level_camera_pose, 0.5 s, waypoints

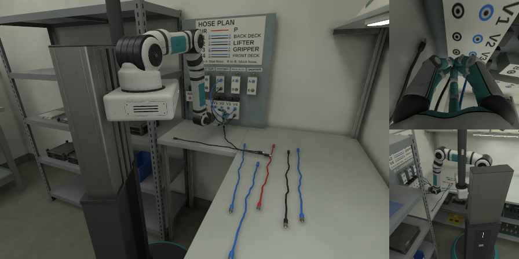R 181 434 1301, 63 20 75, 67 -63 -40, 10, tips 0 -13 147, 13 -4 146, 8 11 147, -8 10 147, -13 -4 147. Base. Camera 530, -1 37 93, 100 2 0
R545608575563520575567437460010t500500500i500500500m500500500r500500500l500500500 B500500500

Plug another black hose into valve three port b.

R523603568557534575575442469038t500487499i513496500m508511499r492512500l487496500
